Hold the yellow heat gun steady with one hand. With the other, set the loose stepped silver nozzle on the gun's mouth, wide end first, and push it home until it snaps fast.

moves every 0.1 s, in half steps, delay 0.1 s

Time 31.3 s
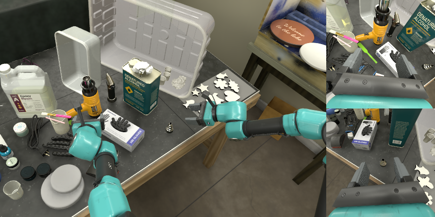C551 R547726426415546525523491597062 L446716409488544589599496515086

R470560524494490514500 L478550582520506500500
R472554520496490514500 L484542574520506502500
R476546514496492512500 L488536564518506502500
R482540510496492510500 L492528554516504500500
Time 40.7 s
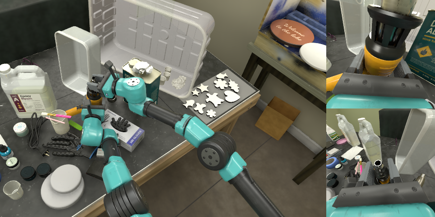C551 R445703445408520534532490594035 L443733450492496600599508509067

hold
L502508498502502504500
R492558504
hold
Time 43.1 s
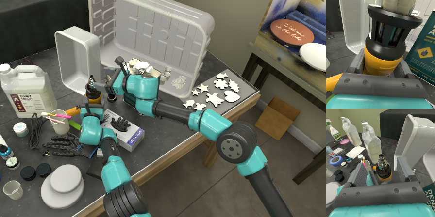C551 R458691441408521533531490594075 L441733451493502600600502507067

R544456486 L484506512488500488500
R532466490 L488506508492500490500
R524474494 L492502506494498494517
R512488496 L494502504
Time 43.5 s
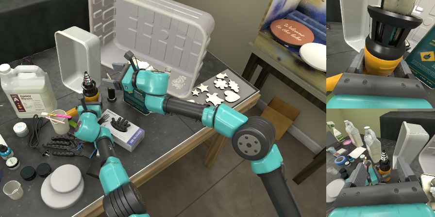C551 R466684438408521533532490594075 L439734453493509599600494508070

hold
hold
R500500500 L500498496
L502496480498502500500
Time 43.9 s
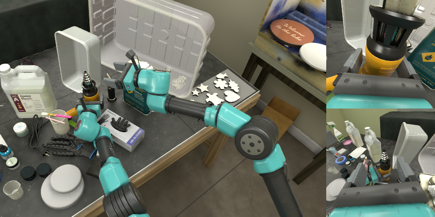C551 R467683438408521533531490594075 L439734453492510599600494508084

L502492460496502500500
L502484438492500500500
L506480426486500498500
L506474424486502498500
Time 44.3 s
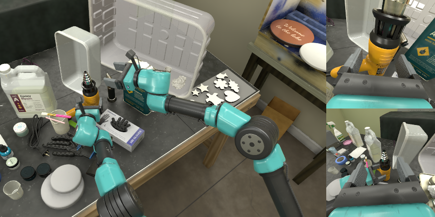C551 R467683438408521533531489594075 L440731441493515599600494508084

L504474432486502500500
L502476446488500500500
L502482464490500498500
L502492480
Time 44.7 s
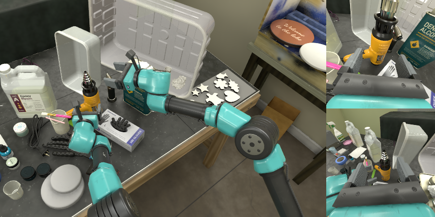C551 R467683438408521533531489594075 L441727429494523597600494508084

hold
hold
hold
hold
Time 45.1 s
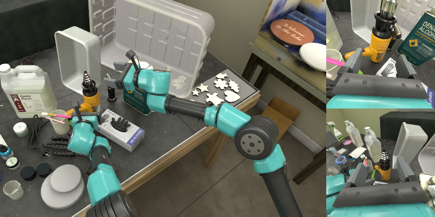C551 R467683438408521533531489594075 L441726428494524597600494508084

hold
hold
hold
hold
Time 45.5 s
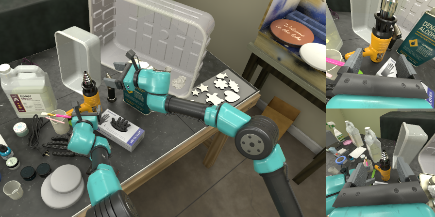C551 R467683438408521533531489594075 L441726428494524597600494508084

hold
hold
hold
hold
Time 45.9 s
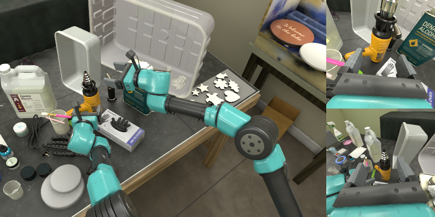C551 R467683438408521533531489594075 L441726428494524597600494508084

done
